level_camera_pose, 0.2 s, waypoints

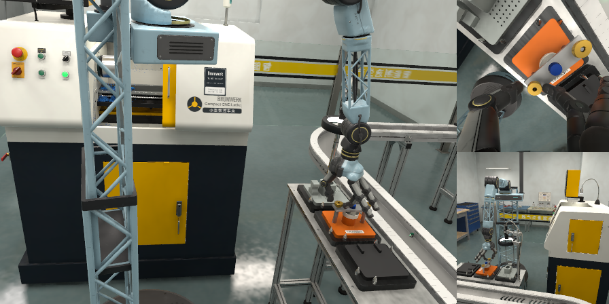R 468 688 1157, 1 100 0, 78 -1 -63, 37, tips 0 -31 176, 30 125 157, 0 29 178, -30 124 157. Base. Camera 799, 4 42 91, 100 -9 0
R617672539501600500578499437037t500500500i500500500m500500500r500500500 B500500500

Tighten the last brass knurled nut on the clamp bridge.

R617672539501600500586499449036r500499500
